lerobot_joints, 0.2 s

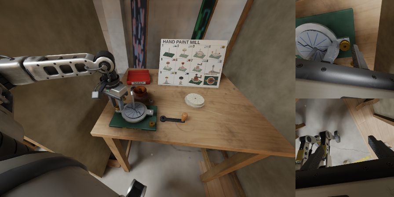R joints 18 130 -22 131 121 -67 20, 269 -380 155, 0 0 -100, 0 -100 0, 110. L joints 90 75 -90 124 -91 90 -134, 349 299 73, 0 0 -100, 6 100 0, 36. Torso joints 372. Base. Head 25 42. Camera 116 35 411, 67 31 -67, 42 -91 0
{"right_j1.pos": 17.7, "right_j2.pos": 130.2, "right_j3.pos": -22.4, "right_j4.pos": 130.6, "right_j5.pos": 120.8, "right_j6.pos": -66.6, "right_j7.pos": 19.8, "right_grip.pos": 100, "left_j1.pos": 89.6, "left_j2.pos": 75.0, "left_j3.pos": -90.4, "left_j4.pos": 124.4, "left_j5.pos": -90.6, "left_j6.pos": 89.5, "left_j7.pos": -134.2, "left_grip.pos": 33, "t1.pos": 371.9, "forward.pos": 0.0, "left.pos": 0.0, "turn_left.pos": 0.0, "pan.pos": 24.9, "tilt.pos": 42.2}

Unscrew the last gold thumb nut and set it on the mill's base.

{"right_j1.pos": 17.7, "right_j2.pos": 130.2, "right_j3.pos": -22.4, "right_j4.pos": 130.6, "right_j5.pos": 120.8, "right_j6.pos": -66.6, "right_j7.pos": 19.8, "right_grip.pos": 100, "left_j1.pos": 88.6, "left_j2.pos": 75.0, "left_j3.pos": -90.9, "left_j4.pos": 124.4, "left_j5.pos": -91.7, "left_j6.pos": 88.4, "left_j7.pos": -134.2, "left_grip.pos": 33, "t1.pos": 371.9, "forward.pos": 0.0, "left.pos": 0.0, "turn_left.pos": 0.0, "pan.pos": 24.9, "tilt.pos": 42.2}
